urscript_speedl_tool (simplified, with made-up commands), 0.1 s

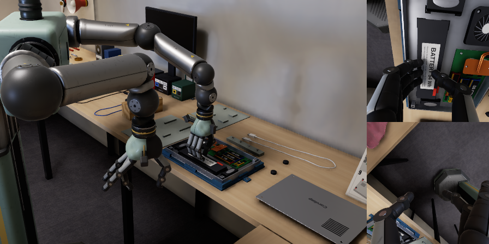R -88 573 841, 0 100 -1, -99 0 -17, 59, tips 0 -39 145, 23 102 129, 0 38 146, -23 103 129. L 86 701 1232, -2 100 -2, 74 3 67, 17, tips 0 17 143, 23 -18 145, 0 -18 145, -23 -18 145. Base. Camera 1532, 1 42 91, 100 -2 0

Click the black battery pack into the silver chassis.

right: speedl(in_tool([0.000, 0.000, 0.000, 0.00, 0.00, 0.00]), a=5)
right: rq_move(132)
right: set_thumb([0.000, 0.000, 0.000])
right: set_index([0.000, 0.000, 0.000])
right: set_middle([0.000, 0.000, 0.000])
right: set_ring([0.000, 0.000, 0.000])
left: speedl(in_tool([-0.007, 0.003, -0.003, -0.08, 0.03, 0.00]), a=5)
left: rq_move(209)
left: set_thumb([0.000, 0.000, 0.000])
left: set_index([0.000, 0.000, 0.000])
left: set_middle([0.000, 0.000, 0.000])
left: set_ring([0.000, 0.000, 0.000])
set_base([0.000, 0.000, 0.00])
